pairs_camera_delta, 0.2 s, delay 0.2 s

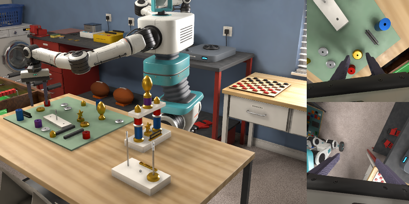R 209 -420 2269, 1 94 35, 44 -32 84, 128. L -568 3 1697, 1 93 36, -96 12 -27, 57. Base. Camera 1506, -1 -94 -35

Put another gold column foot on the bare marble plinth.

R: position x=+0 y=+0 z=+0 | L: position x=+2 y=+25 z=+9 rotation rx=+0.0 ry=-0.5 rz=-0.2 | base forward=+0 left=+0 turn_left=+0.0
